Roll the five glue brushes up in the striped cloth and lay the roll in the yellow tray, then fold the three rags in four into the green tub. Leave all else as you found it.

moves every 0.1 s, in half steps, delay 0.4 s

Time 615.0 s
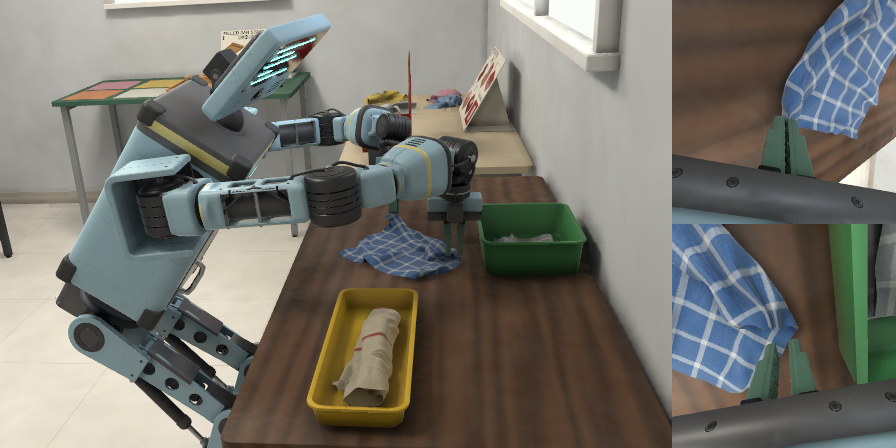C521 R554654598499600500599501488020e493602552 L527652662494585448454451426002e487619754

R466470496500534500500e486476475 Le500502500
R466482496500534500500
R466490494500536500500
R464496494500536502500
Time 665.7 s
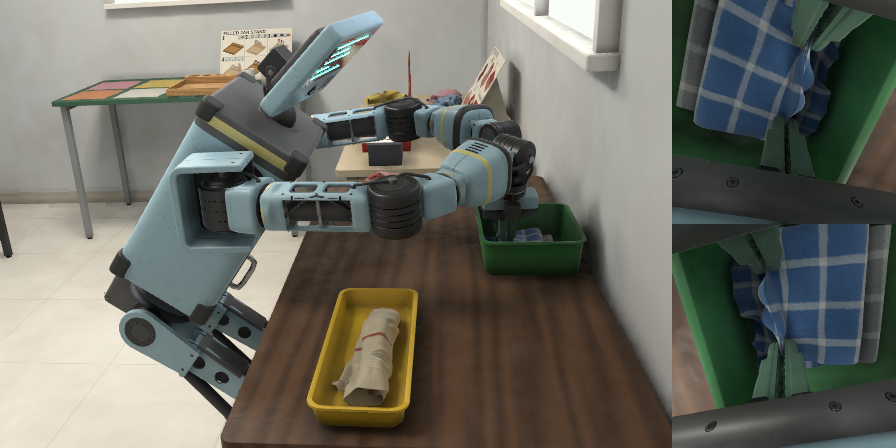C521 R583654603498599514600502498005e521609552 L583654624498599487400498503002e538601693

hold
hold
hold
hold
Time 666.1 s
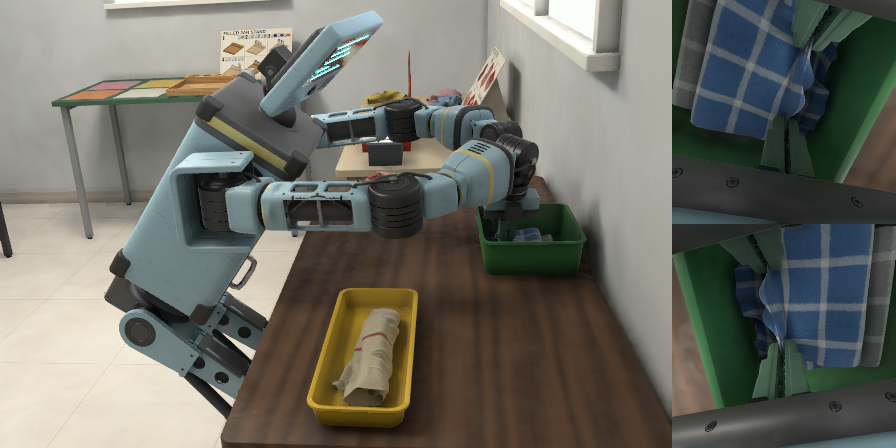C521 R583654603497599515600504499005e521609552 L583654624497599487400497502002e538601693

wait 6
R498500499500500500527 L500498500500500500520
R496498499 L498496500
R494498499 L496496501
R492498500 L496500501
R494500499 L496500499
R494498499 L498498499
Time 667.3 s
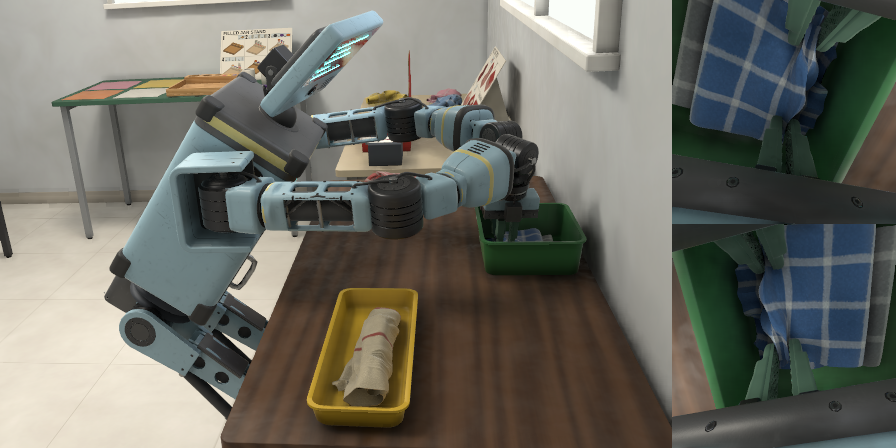C521 R582654603497599514600503499021e521609552 L583654624497599487400497502013e538601693

R496488499 L498488500
R500474498 L499474504
R503454495 L502454508
R502438491e499462504 L504438507
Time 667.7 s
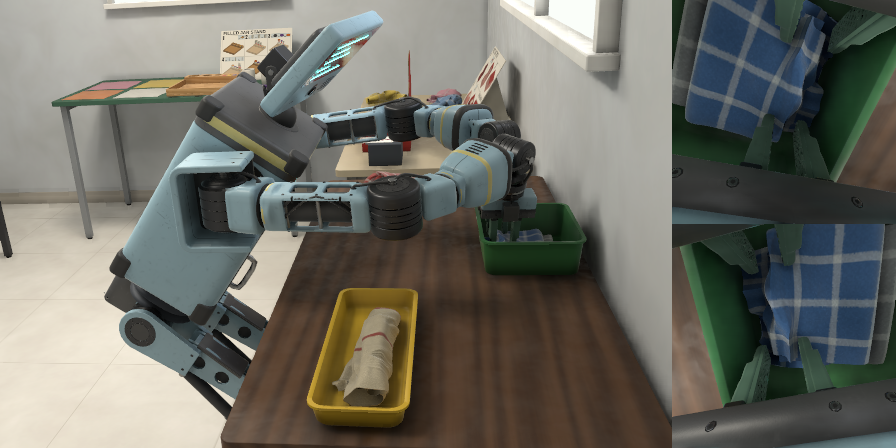C521 R581654603497599514600503499032e520609550 L582654624497599487400497502022e538601694

R502426489e497456505 L502426510
R503424487e498456509 L502422510
R501452494 L502450508
R500482498
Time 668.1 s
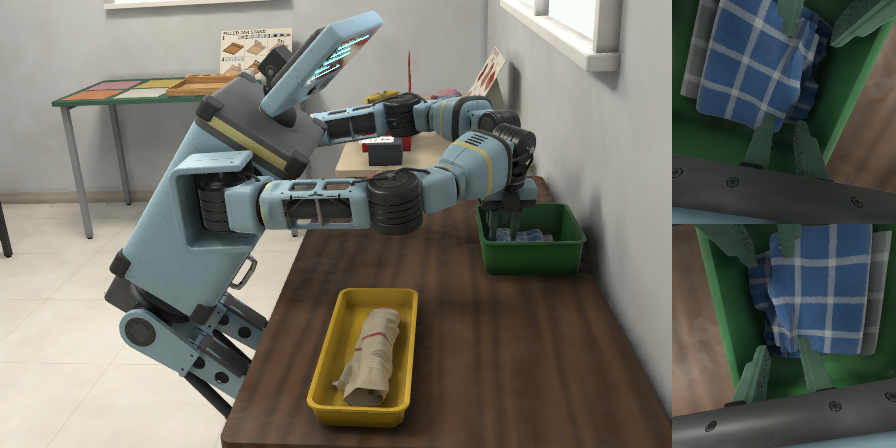C521 R581647602497599515600504499032e520606550 L582646625497599487400497502022e537599694

hold
hold
R500510502500502500494 L500510498
R499524504500504500500 L501524496499504502500
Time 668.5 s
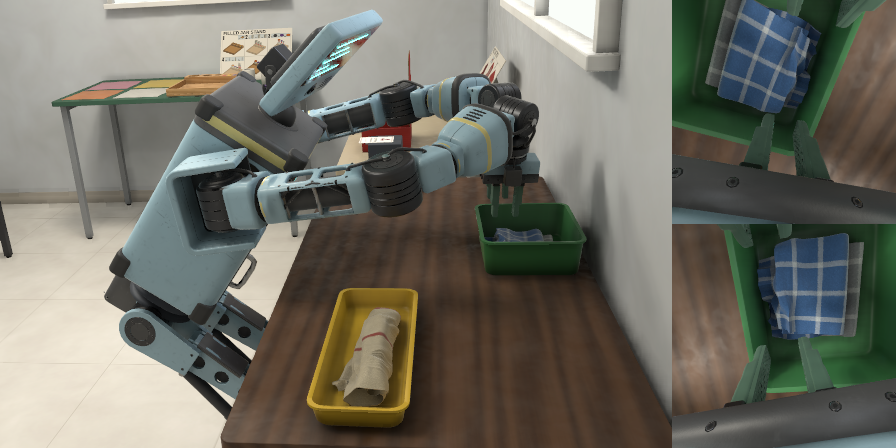C521 R581634600497599514600503499032e520598552 L582634627497599487400497502022e536591694

R499540504499506502500 L503540493499506502500
R499548506499508502500 L504548491500508502500
R498552509500510500500 L504552491500510502500e503524487
R497550507500508500500 L504550491499510502500e502522489
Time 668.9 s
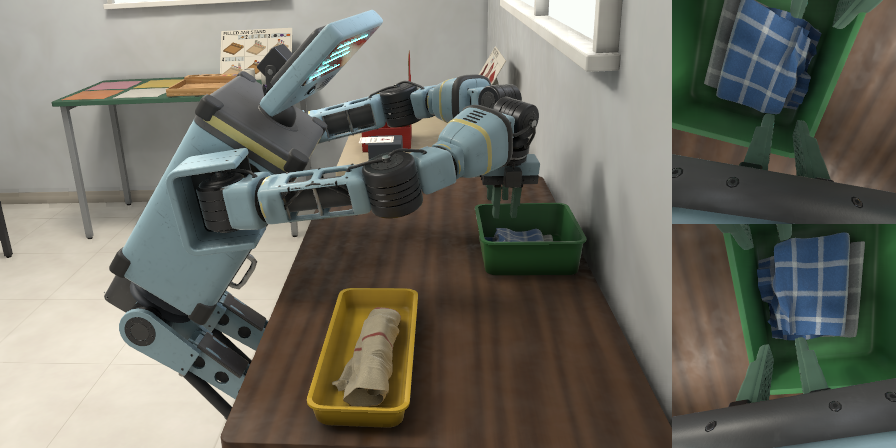C521 R581636600497599515600504498026e520598552 L582635626497599487400497502022e536592694

R497542505500506502500 L503540493
R499528506500506500500 L503528495500504500500
R499516504 L500518498
hold
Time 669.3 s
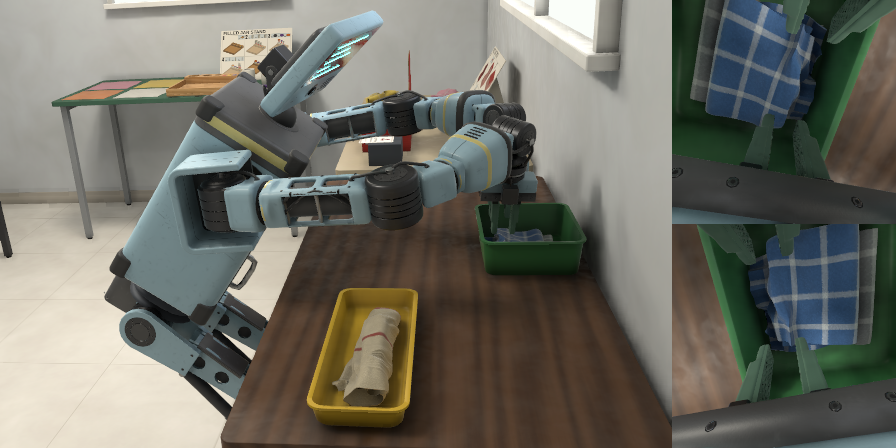C521 R581646602497599514600504492026e520604551 L583646625494599487401495509022e537597691

hold
hold
R500502498 L502502500
R500506498 L502506500
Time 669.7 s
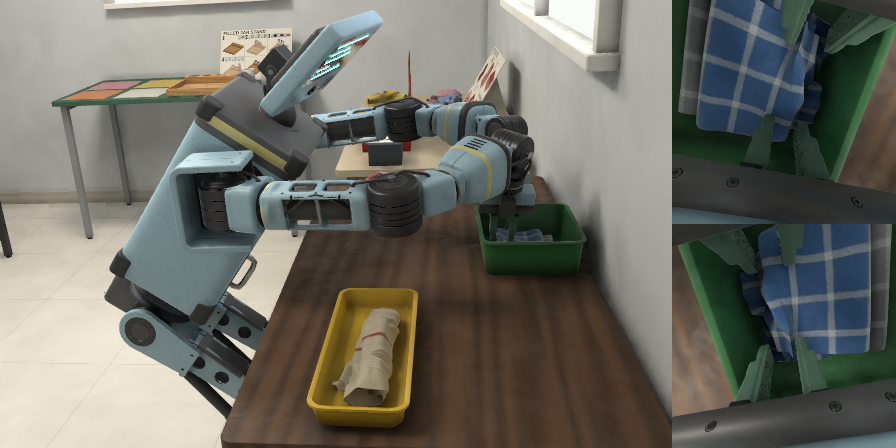C521 R580652603497599514599505489026e520607550 L584651624493599487401495512022e537601690

R499510496500500502500 L500510500500502500500
R497512497 L500512500
R497512497 L500512500
R499512496 L500512500
R500510498 L500510502
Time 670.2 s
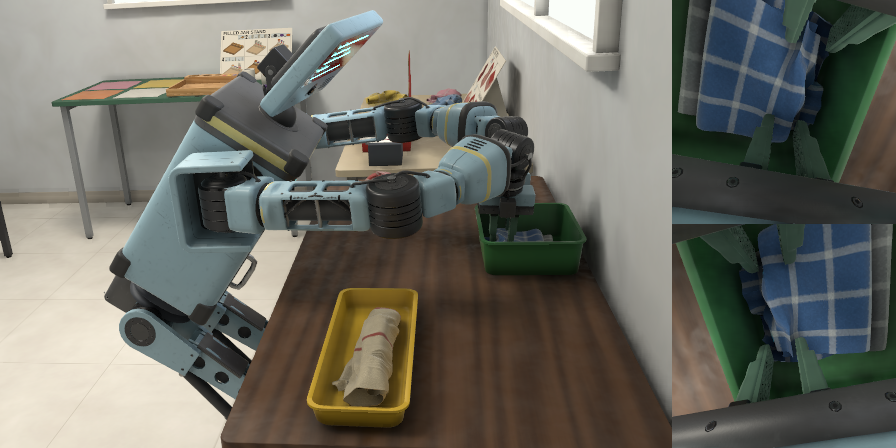C521 R580652602497599514599505489026e520607550 L584652624493599487401495512022e537601690

R500506498 L500506502
hold
hold
hold
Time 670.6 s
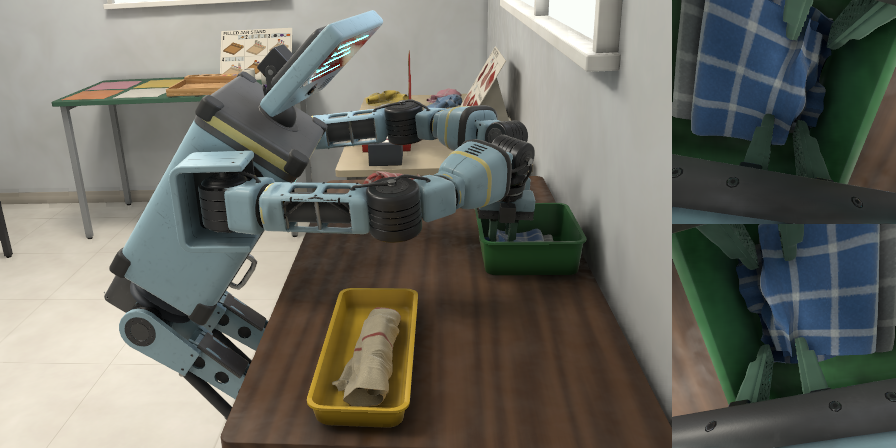C521 R580655602496599514599506489026e520609549 L584654624493599487401495512022e537602690

R500504500500500500493 L500504500500500500493
R500506500 L500506500
R496504501500500500493 L498504499
R494502501 L496500499500500500494
R494500501500500500496 L496500501
